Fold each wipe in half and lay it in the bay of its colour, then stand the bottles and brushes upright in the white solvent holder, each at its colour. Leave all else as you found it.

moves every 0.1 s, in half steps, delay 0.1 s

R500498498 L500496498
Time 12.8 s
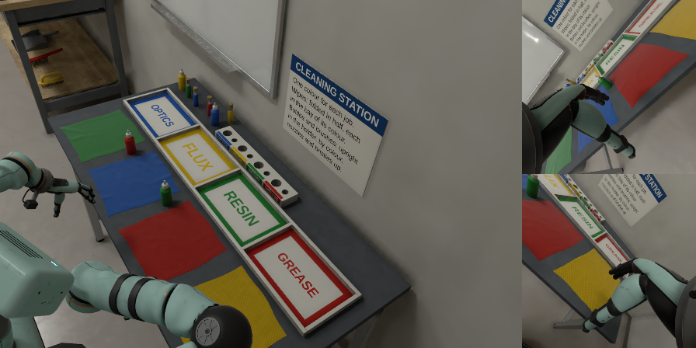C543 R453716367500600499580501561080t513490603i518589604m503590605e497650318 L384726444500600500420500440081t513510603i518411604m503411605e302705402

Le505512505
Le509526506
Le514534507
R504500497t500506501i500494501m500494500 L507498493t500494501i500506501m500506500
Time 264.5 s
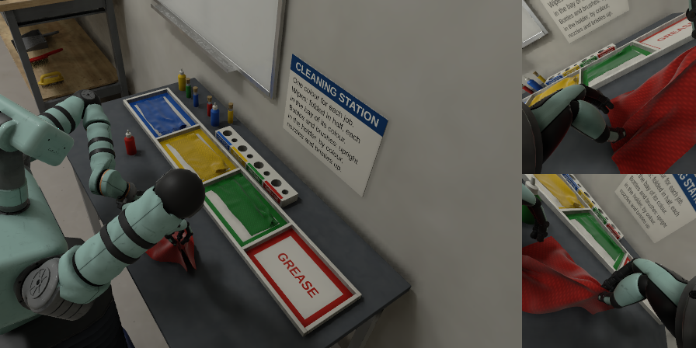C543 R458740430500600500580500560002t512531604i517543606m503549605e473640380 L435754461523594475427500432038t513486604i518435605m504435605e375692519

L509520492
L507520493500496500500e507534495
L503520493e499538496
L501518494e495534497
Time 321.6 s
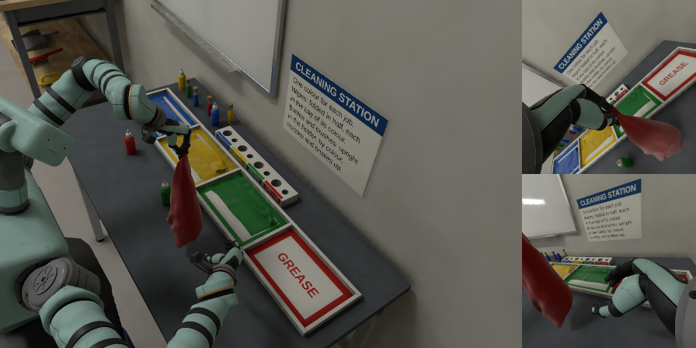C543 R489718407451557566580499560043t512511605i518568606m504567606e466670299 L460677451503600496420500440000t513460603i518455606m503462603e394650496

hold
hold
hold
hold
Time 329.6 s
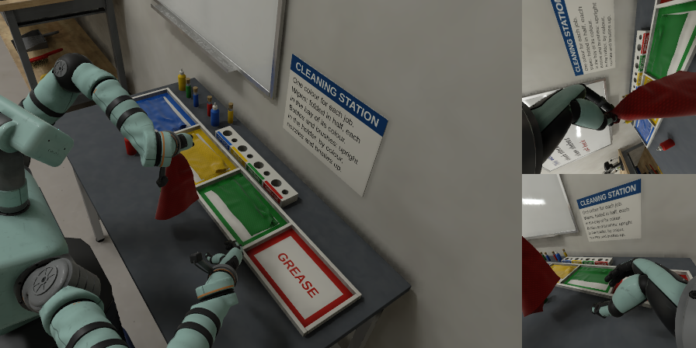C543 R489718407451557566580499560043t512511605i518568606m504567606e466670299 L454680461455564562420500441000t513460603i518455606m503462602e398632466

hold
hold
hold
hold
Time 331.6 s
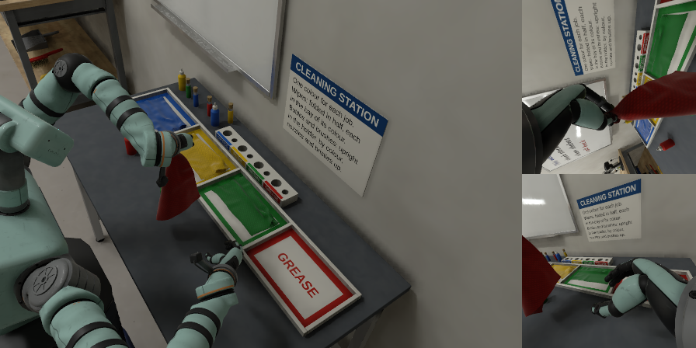C543 R489718407451557566580499560043t512511605i518568606m504567606e466670299 L454680461455564562420500441000t513460603i518455606m503462602e398632466

hold
hold
hold
hold
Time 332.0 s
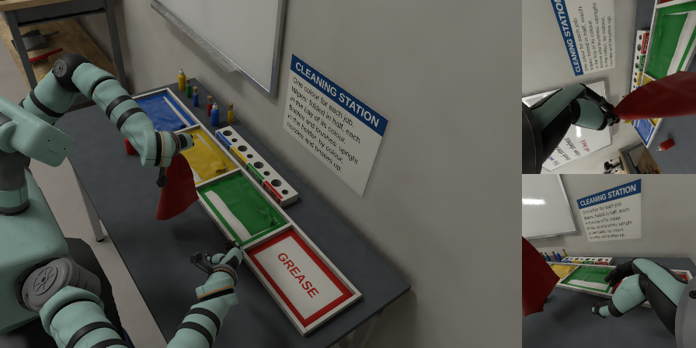C543 R489718407451557566580499560043t512511605i518568606m504567606e466670299 L454680461455564562420500441000t513460603i518455606m503462602e398632466

hold
hold
hold
hold
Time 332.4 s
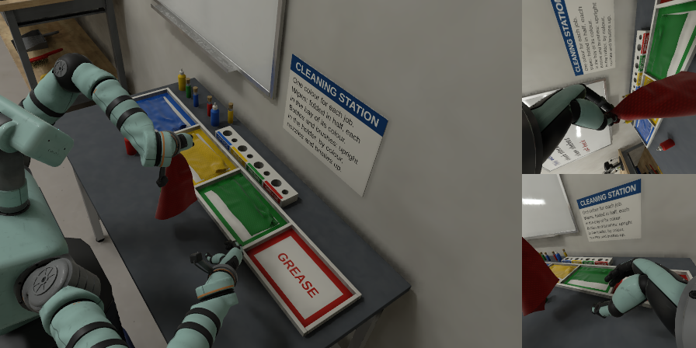C543 R489718407451557566580499560043t512511605i518568606m504567606e466670299 L454680461455564562420500441000t513460603i518455606m503462602e398632466

hold
hold
hold
hold
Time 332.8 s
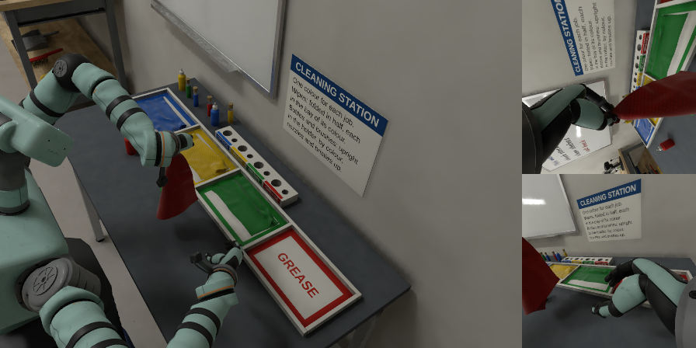C543 R489718407451557566580499560043t512511605i518568606m504567606e466670299 L454680461455564562420500441000t513460603i518455606m503462602e398632466

hold
hold
hold
hold
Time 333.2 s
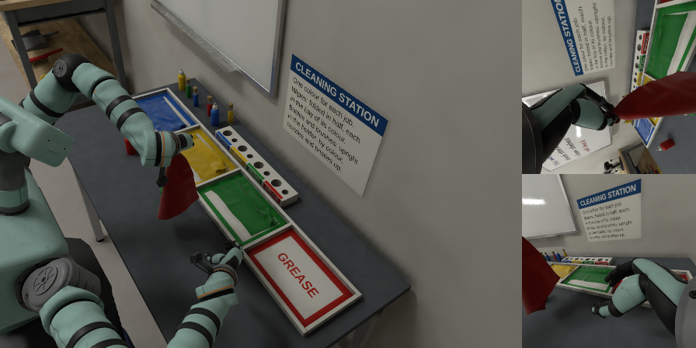C543 R489718407451557566580499560043t512511605i518568606m504567606e466670299 L454680461455564562420500441000t513460603i518455606m503462602e398632466

hold
hold
hold
hold
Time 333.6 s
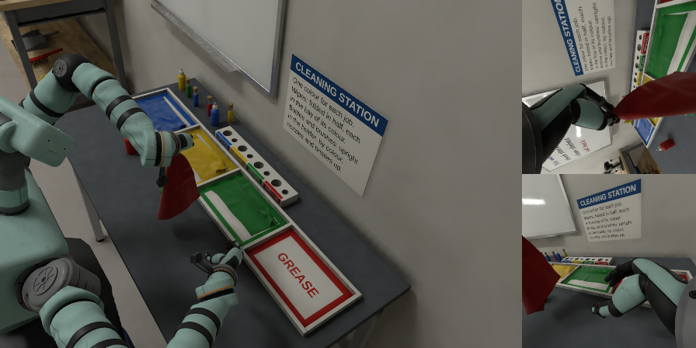C543 R489718407451557566580499560043t512511605i518568606m504567606e466670299 L454680461455564562420500441000t513460603i518455606m503462602e398632466

hold
hold
hold
hold
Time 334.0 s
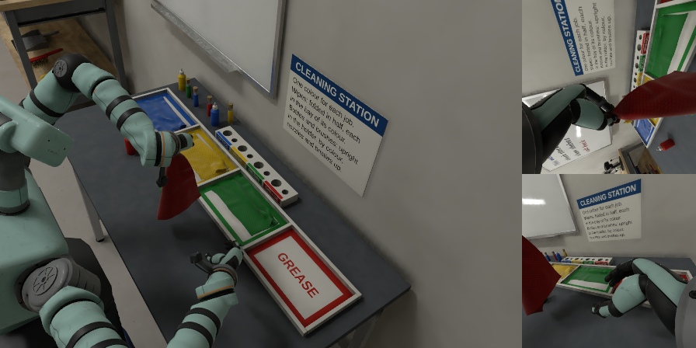C543 R489718407451557566580499560043t512511605i518568606m504567606e466670299 L454680461455564562420500441000t513460603i518455606m503462602e398632466

hold
hold
hold
hold
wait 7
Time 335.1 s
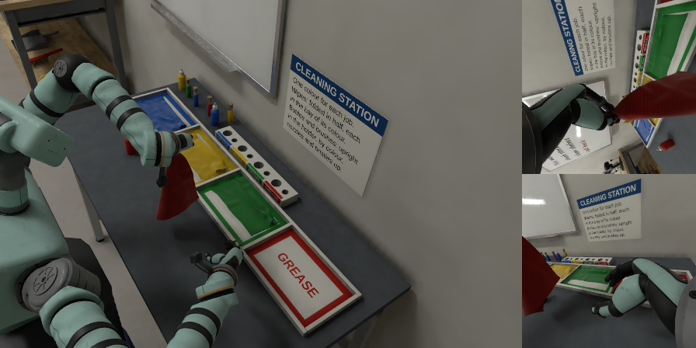C543 R489718407451557566580499560043t512511605i518568606m504567606e466670299 L454680461455564562420500441000t513460603i518455606m503462602e398632466

hold
hold
hold
hold
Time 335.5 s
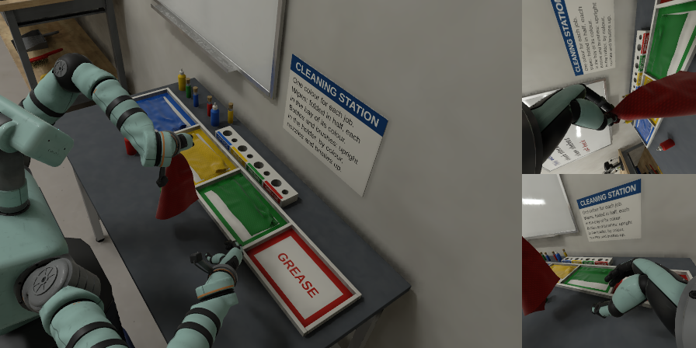C543 R489718407451557566580499560043t512511605i518568606m504567606e466670299 L454680461455564562420500441000t513460603i518455606m503462602e398632466

hold
hold
hold
R496496501498500498500 L496498501500504500500
Rt500495500i500504500m500505500 L496498499500508500500
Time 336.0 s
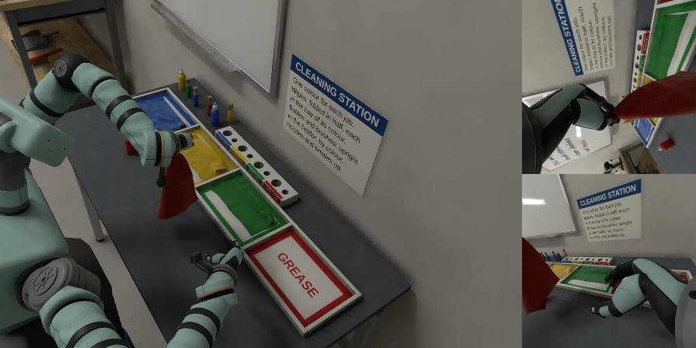C543 R489718407451557566580499560043t512511605i518568606m504567606e466670299 L454680461455564562420500441000t513460603i518455606m503462602e398632466

R496494503497500496500 L496498499500510500500
R496496503495500497500 L496496501500512500500
R495498503493500497500 L496496499500514500500
R495496503495500495500 L498496498500516500500
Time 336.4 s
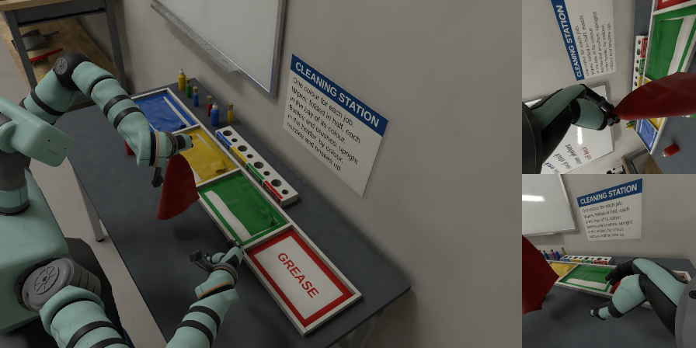C543 R489718407452559565580500560052t512507605i518571606m504572606e466669300 L454680461459564565415500447000t513460603i518455606m503462602e398633469

R495496503495500495500 L496496499500518500500
R495498505493502495500 L496498499500518500500
R495498507491502494500 L496498499500520500500
R493498507493500493500 L496496499500522500500
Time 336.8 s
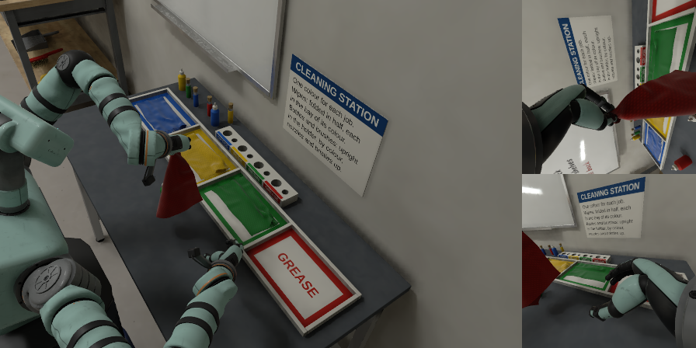C543 R489718408454564562580500559052t512507605i518571606m504572606e467669300 L455680461468564570409500459000t513460603i518455606m503462602e397634474

R493500507493500493500 L496496499500524500500
R494500509493502493500 L495496497500524500500e502528538
R494500509493502495500 L496496499500526500500
R494500509493500495500 L496496499500528500500
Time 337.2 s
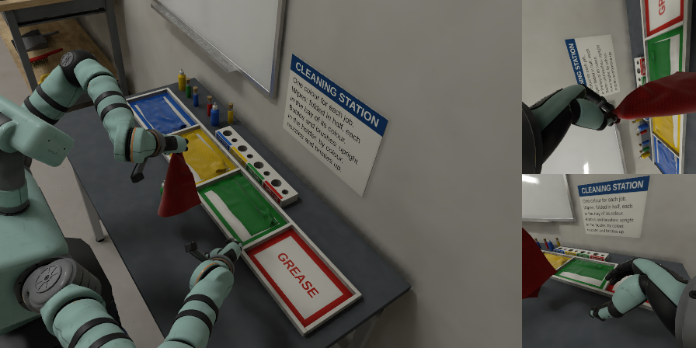C543 R488719409458570558581500559053t512507605i518571606m504572606e468668302 L455680460482564574403500476000t513460603i518455606m503462602e396638481

R494500509491500494500 L494496499500530500500
R492500512491500494500 L494498499500532500500
R492500512493498493500 L496498499500532500500
R492502512493498493500 L496496499500530500500
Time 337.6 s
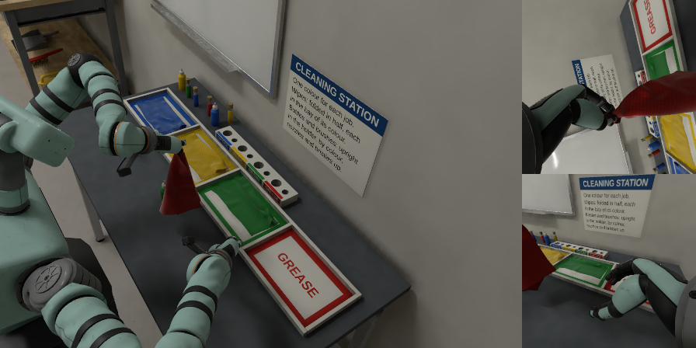C543 R488720411461575554581500559053t512507605i518571606m504572606e471666305 L455680460499564577400500499000t513460603i518455606m503462602e395645491

R493502514493498495500 L495496497500532500500e500558543
R491502516495498495500 L496496499500532500500
R490502520495496495500 L494498501500532500500
R488502521495494495500 L494498499500532500500
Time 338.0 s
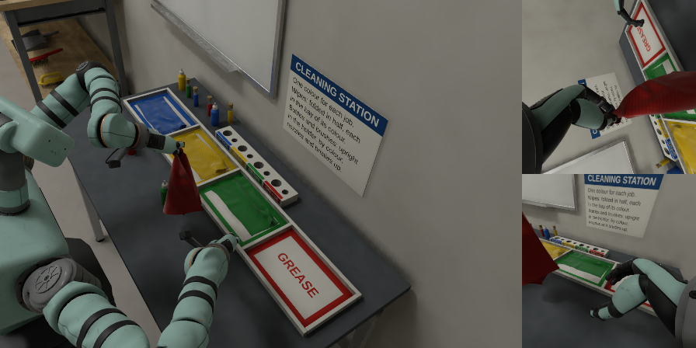C543 R486721414463579549580500560053t512507605i518571606m504572606e473665309 L455679460518564574403500524000t513460603i518455606m503462602e394656500

R486504521495494495500 L496496501500530500500
R486504521497496496500 L496496501500528500500
R488502521498496498500 L496496501502526498500
R485502519498494498500 L496498499502526498500
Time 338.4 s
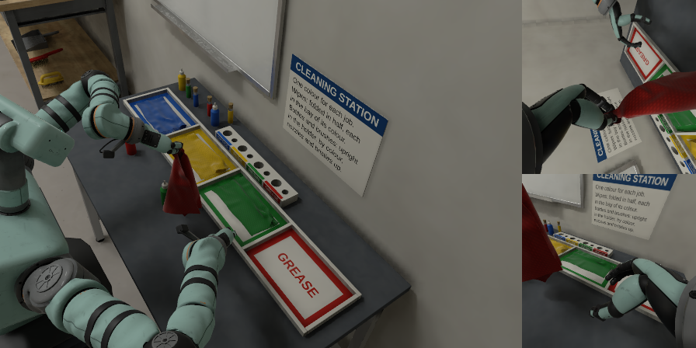C543 R484723419464582545577499563053t512507605i518571606m504572606e477663315 L455679459535565568411500546000t513460603i518456606m503462602e392667506

R485502519498494498500 L496498499500524500500
R486502521498496498500 L496496501500522500500e494544513
R488502521500496498500 L496496501500522500500
R487500519500496498500 L496498501500520500500
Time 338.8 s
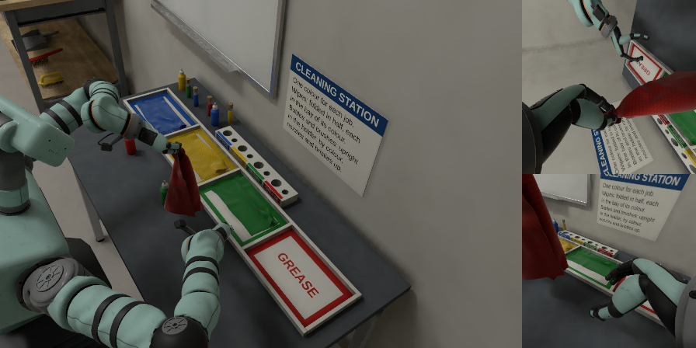C543 R482724424463583542575500566053t512507605i518571606m504572606e480662320 L456679459548564561421500562000t513460603i518456606m503462602e391676510

R487502517498496498500 L496498501500518500500
R489502516498496498500 L496496499500516500500
R491500514 L498498498500514500500
R490498512500498498500 L498498500500514500500
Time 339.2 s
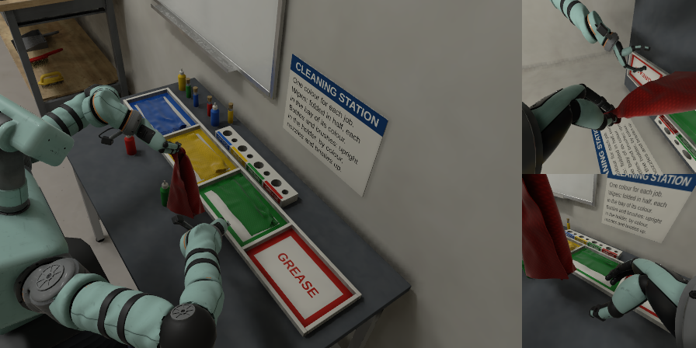C543 R480725428463584540573500569053t512507605i518571606m504572606e483661325 L456679459556564553431500572000t513460603i518456606m503462602e389682512

R492498510 L496498501500512500500
R492500510500498500500 L496496499500510500500
R493500507500498500500 L498496498500508500500
R495498503 L498496500500506500500
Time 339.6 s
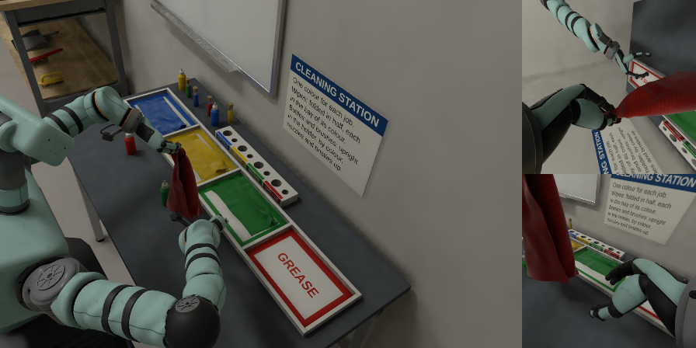C543 R478726430463584539572500570053t512507605i518571606m504572606e484661328 L456679459560564548438500578000t513460603i518456606m503462602e388685513

L498498498500504500500
hold
R498496500
L496496501
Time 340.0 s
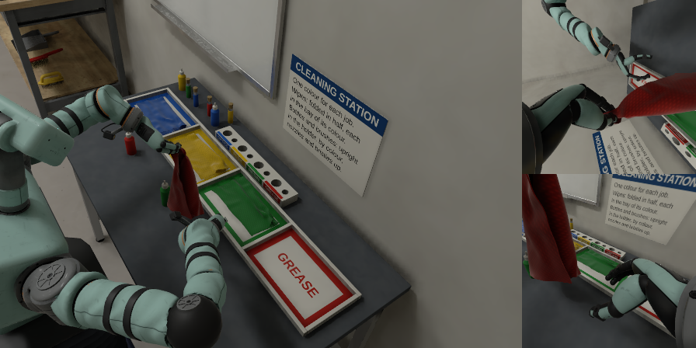C543 R478726431463584539571500570053t512507605i518571606m504572606e484661329 L456679459562564546440500580000t513460603i518456606m503462602e388686513

hold
hold
hold
hold
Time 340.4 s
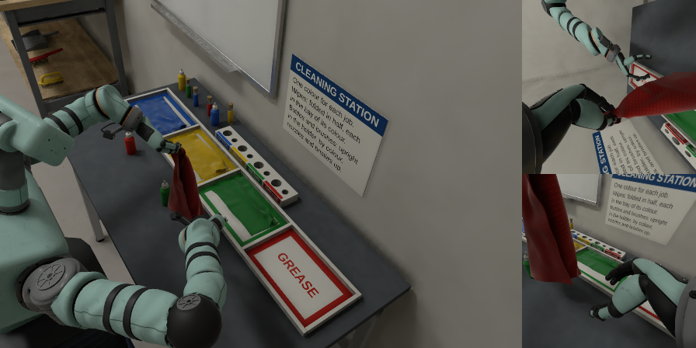C543 R478726431463584539571499570053t512507605i518571606m504572606e484661329 L456679459562564546440500580000t513460603i518456606m503462602e388686513

hold
hold
hold
hold
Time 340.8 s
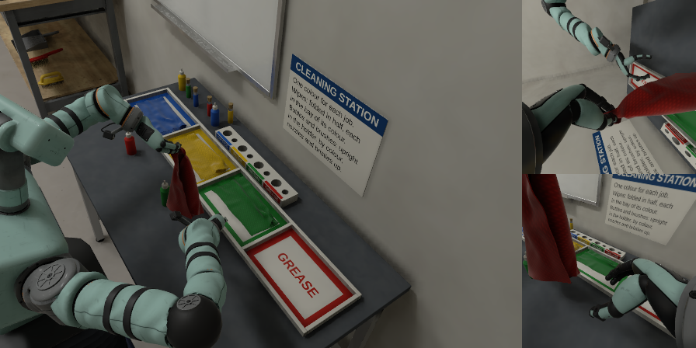C543 R478726431463584539571499570053t512507605i518571606m504572606e484661329 L456679459562564546440500580000t513460603i518456606m503462602e388686513

hold
hold
hold
hold
hold
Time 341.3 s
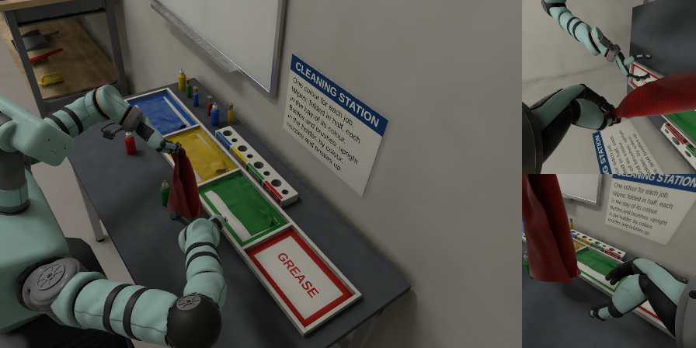C543 R478726431463584539571499570053t512507605i518571606m504572606e484661329 L456679459562564546440500580000t513460603i518456606m503462602e388686513

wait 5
R493494507500496498500i500499500m500498500
R487492517500490498500t500505500i500493500m500493500
R481490526500486500500t500510500i500489500m500489500
R478488531500482500500i500496500m500494500
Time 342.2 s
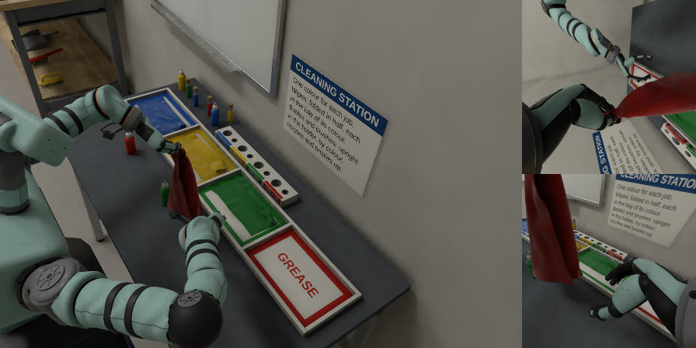C543 R477725432462585537569499573049t512507605i518569606m504570606e485660331 L456679459561564546440500580000t513460603i518456606m503462602e388686513

R474490534500480500500t500503500i500495500m500495500
R472494534500482500500t500504500
R472498532500486500500t501509498i500493499m500496499
R471504530500490500500t500503500i500499500m500499500
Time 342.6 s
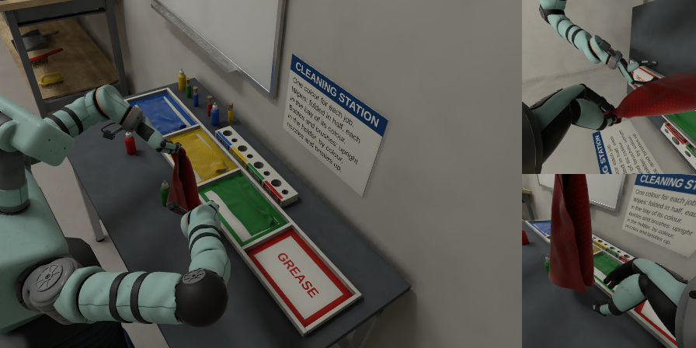C543 R471724440457585531558500582034t513515605i518561606m504562606e486657340 L456679459561564546440500580000t513460603i518456606m503462602e388686513

R470512524
R473516518t500498500i500502500
R476518511t500499500
R481516506500502500500
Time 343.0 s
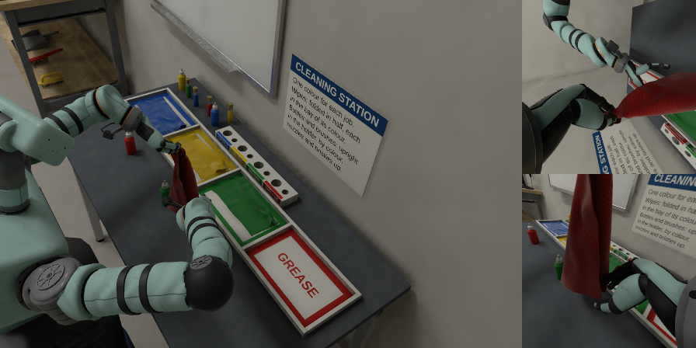C543 R466727445455585529554500584029t513519605i518560605m504561606e489660347 L456679459561564546440500580000t513460603i518456606m503462602e388686513

R484512503
R488506502
R494502501
hold
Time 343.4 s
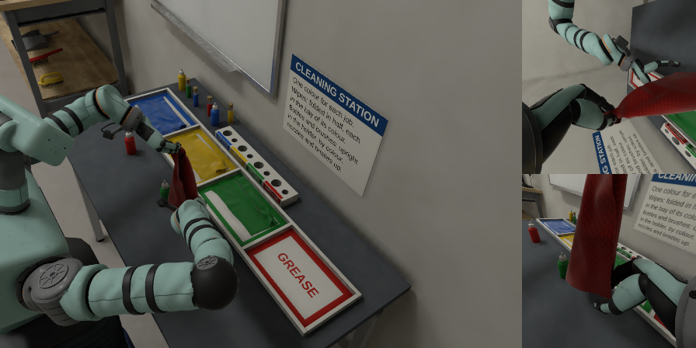C543 R463730447456585529555500584030t513518605i518560605m504561606e490664349 L456679459562564546440500580000t513460603i518456606m503462602e388686513

R498498500502500500500
hold
hold
hold
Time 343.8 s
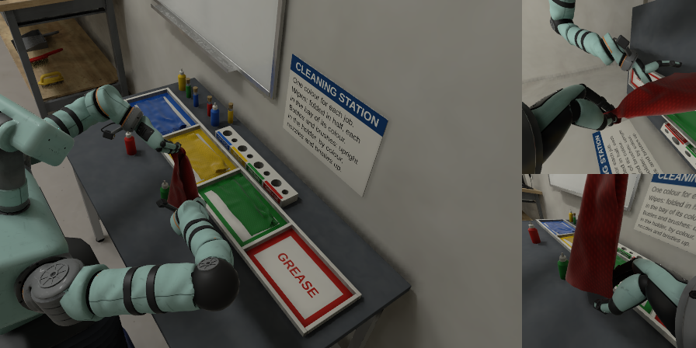C543 R463730447456585530555499584030t513518605i518560605m504561606e490664349 L456679459562564546440500580000t513460603i518456606m503462602e388686513

hold
R498498498
R500500498
hold
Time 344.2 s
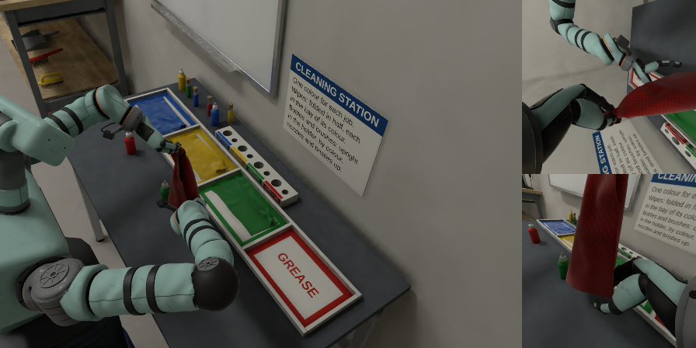C543 R463730447456585530555499584030t513518605i518560605m504561606e490664349 L456679459562564546440500580000t513460603i518456606m503462602e388686513

R498498498
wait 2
Rt500503500i500498500m500497500
Rt500506500i500495500m500494500
hold
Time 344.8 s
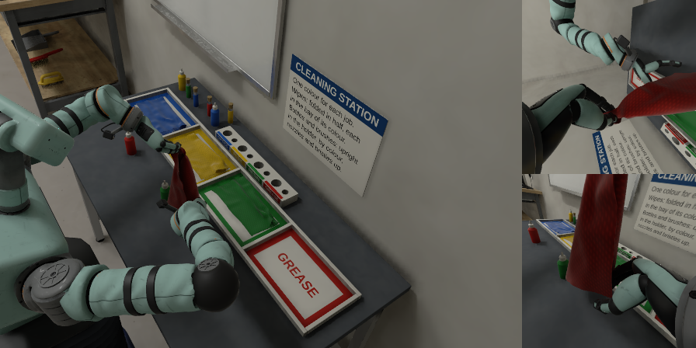C543 R463731447456585530555499584029t513519605i518560605m504560606e491665349 L456679459562564546440500580000t513460603i518456606m503462602e388686513

Rt500505500i500495500m500494500
Rt500505500i500495500m500494500
Rt500505500i500495500m500494500
Rt500505500i500495500m499494499
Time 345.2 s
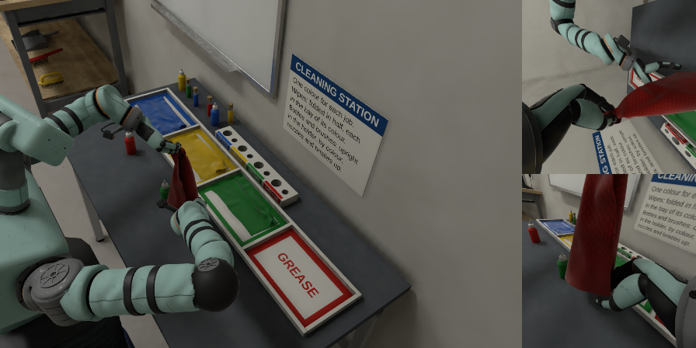C543 R463731447456585530555499584015t513525605i518554605m504552606e491665349 L456679459562564546440500580000t513460603i518456606m503462602e388686513

Rt500505500i500495500m499494499
Rt500505500i500495500m500494500
Rt500505500i500495500m500495500
Rt500506500i500494500m500495500
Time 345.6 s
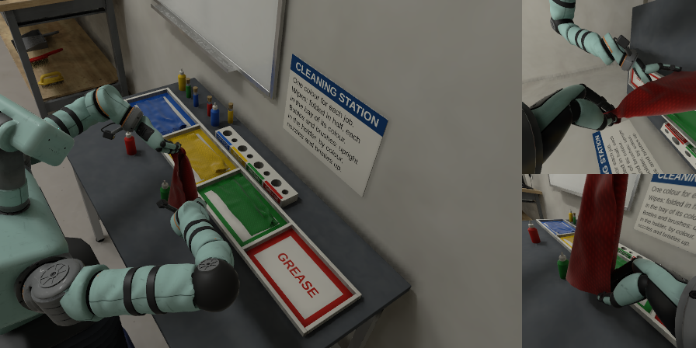C543 R463731447456585530555499584002t513531605i518548605m503545605e491665349 L456679459562564546440500580000t513460603i518456606m503462602e388686513

Rt500506500i500494500m500494500
Rt500507499i500493498
Rt500510497i499493498m501497498
Rt502525489i498483493m501492495
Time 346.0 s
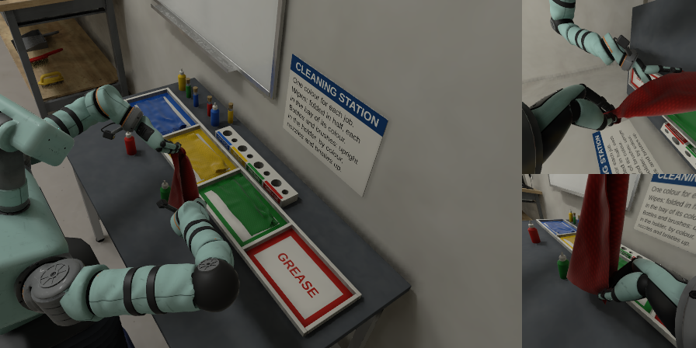C543 R463731447456585530555499584000t513534606i518544606m503540607e491665349 L456679459562564546440500580000t513460603i518456606m503462602e388686513

Rt504537479i496475487m501488492
Rt506540474i497472483m502486491
Rt506540474
Rt506539475
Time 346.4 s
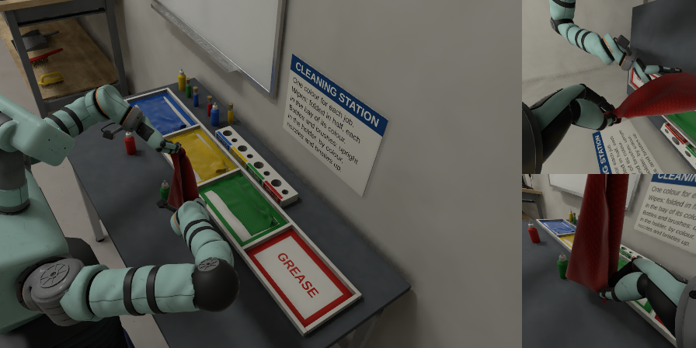C543 R463731447456585530555499584000t513537605i518542606m503538605e491665349 L456679459562564546440500580000t513460603i518456606m503462602e388686513

hold
hold
hold
hold
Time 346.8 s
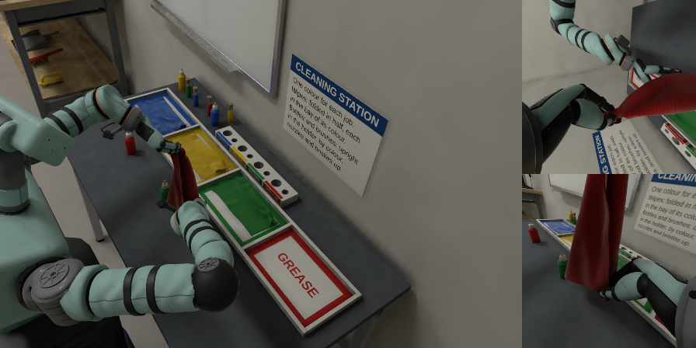C543 R463731447456585530555499584000t513538605i518543606m503537604e491665349 L456679459562564546440500580000t513460603i518456606m503462602e388686513

hold
hold
hold
hold
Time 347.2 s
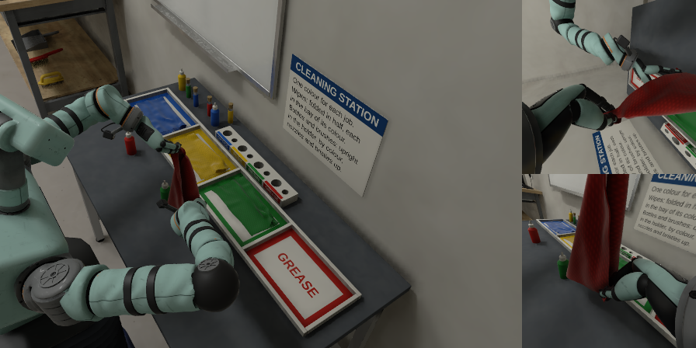C543 R463731447456585530555499584000t513538605i518543606m503537604e491665349 L456679459562564546440500580000t513460603i518456606m503462602e388686513

hold
hold
hold
hold
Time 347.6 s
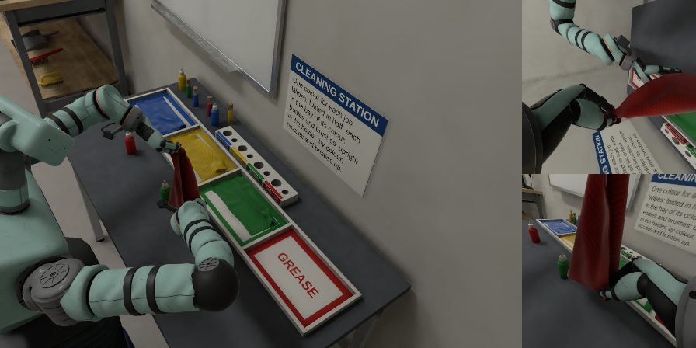C543 R463731447456585530555499584000t513538605i518543606m503537604e491665349 L456679459562564546440500580000t513460603i518456606m503462602e388686513

hold
hold
hold
hold
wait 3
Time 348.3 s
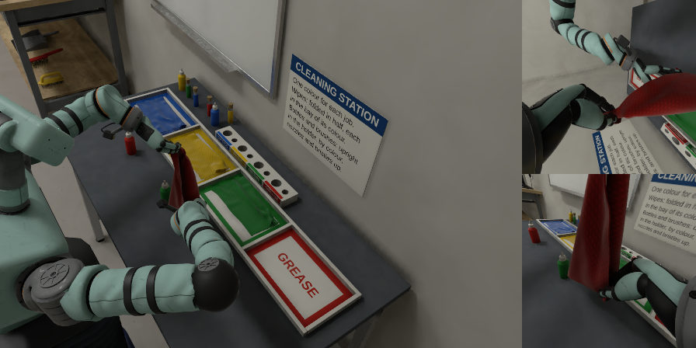C543 R463731447456585530555499584000t513538605i518543606m503537604e491665349 L456679459562564546440500580000t513460603i518456606m503462602e388686513

hold
hold
hold
hold
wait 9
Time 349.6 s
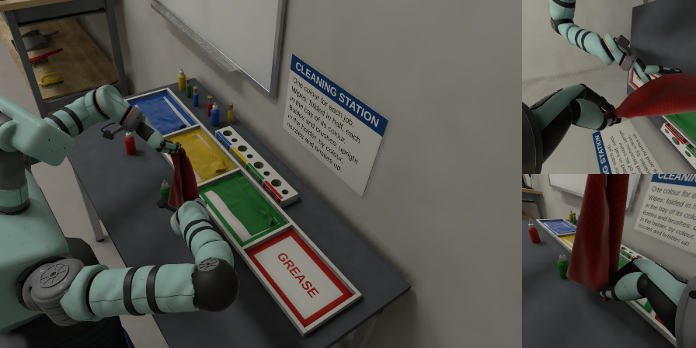C543 R463731447456585530555499584000t513538605i518543606m503537604e491665349 L456679459562564546440500580000t513460603i518456606m503462602e388686513

hold
hold
R499494496498502498500 L496496501498498500500
R501492494 L496496503494494501500
R503490493500502498500 L495494503492490502500
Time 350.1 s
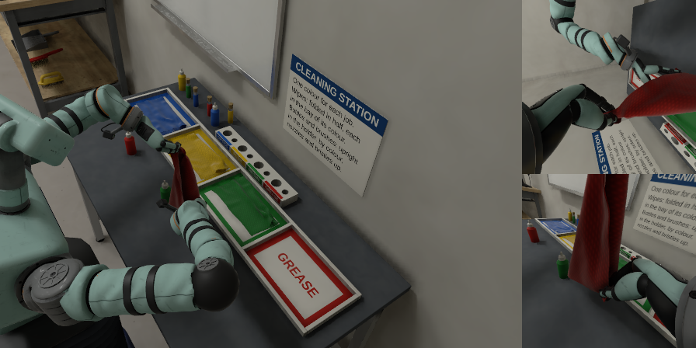C543 R463730446456585529555500583000t513538605i518543606m503537604e490664349 L456679459561565546439501579000t513460603i518456606m503462602e388686513

R504488491498502498500 L495494503492490500500
R506486491497504496500 L493494505490488500500
R506486491497504496500e493480495 L493494507488486502500e500500500
R506484489497504496500 L493494507486484503500e498496500
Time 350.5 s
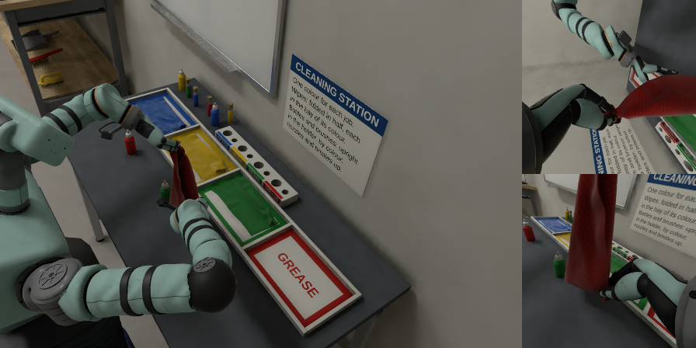C543 R465728444459586529557500582000t513538605i518543606m503537604e489662347 L455678460556569546432506573000t513460603i518456606m503462602e387684514

R507482486495504497500 L491494508486482501500e493492504
R509480486495504495500 L492494510484480501500
R509478486495506495500 L492494510482480502500
R509476486495506495500 L492494510482478504500
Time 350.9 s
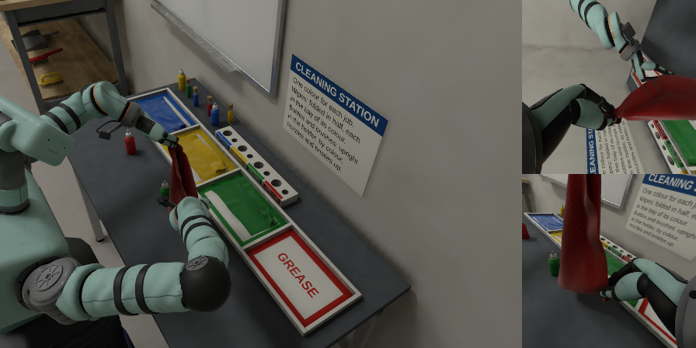C543 R467725442462588528560500580000t513538605i518543606m503537604e487657345 L453678463548575545422513562000t513460603i518456606m503462603e385682514

R509474486495506495500 L492496510480478504500
R509476484495506495500 L492498510480478502500
R509476486495506495500 L492498512480476502500
R509474486495506495500 L494500509480476504500
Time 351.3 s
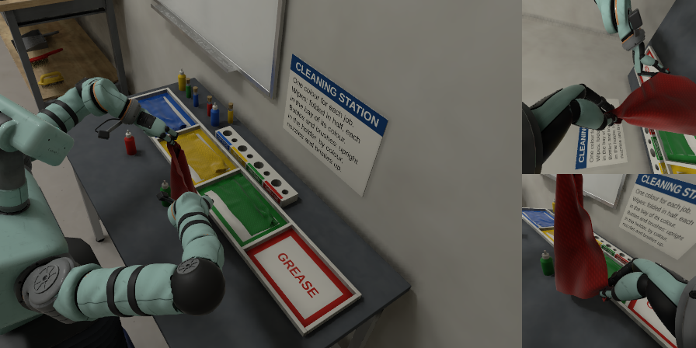C543 R470720438467591526564501577000t513538605i518543606m503537604e485653341 L452678465539583540413519545000t513460603i518456606m503462603e383678515

R509474486495506495500 L494502509480476504500
R510476488495506493500 L494502509482476502500
R508476488495506493500 L493502507482478502500
R508474488495506495500 L493504507480478502500
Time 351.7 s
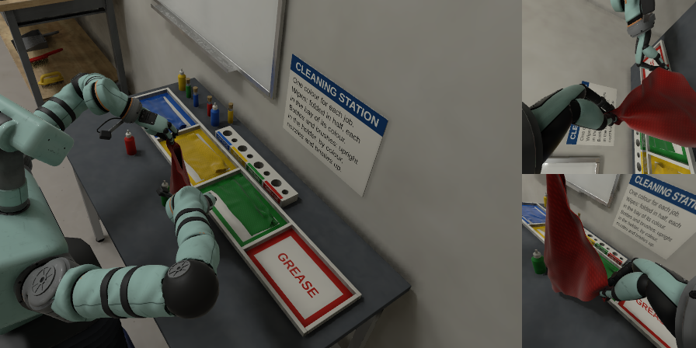C543 R473715435472593524567501574000t513538605i518543606m503537604e482650338 L451679467530589534406522525000t513460603i518456606m503462603e380675516

R508474488495506495500 L493504507480476502500
R508476488495506495500 L493504507480476504500e496500503
R508476488495506495500 L495506507480478504500e498504502
R506476491495504495500 L497508507482478502500
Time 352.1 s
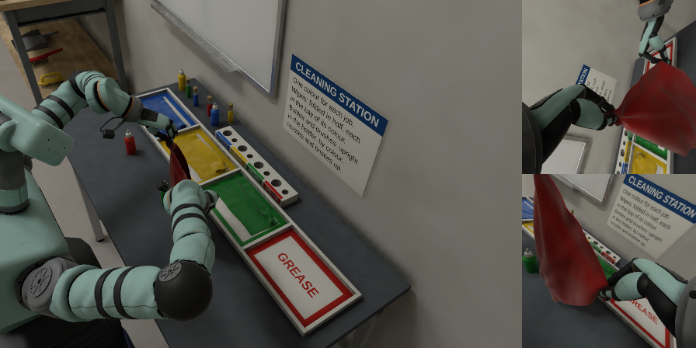C543 R475710433476595522570501571000t513538605i518543606m503537604e480648336 L450681469523594525403522504000t513460603i518456606m503462603e378673516

R506476491495506495500 L495510507480478502500
R506476491495506495500 L495510507480478504500
R504474491495506495500 L495510505480476504500
R504476491495506495500 L497512505480476502500
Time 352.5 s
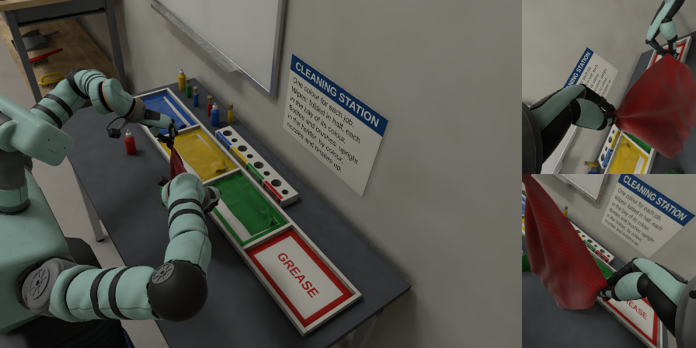C543 R477705431480596519573502568000t513538605i518543606m503537604e478646334 L449684470517598514403519484000t513460603i518456606m503463603e377672516

R505476493495506493500 L497512505482478502500
R505476495495506493500 L497512505482478504500
R503478495495506495500 L496512503482478502500
R503480495497506496500e491486504 L496512503482480502500
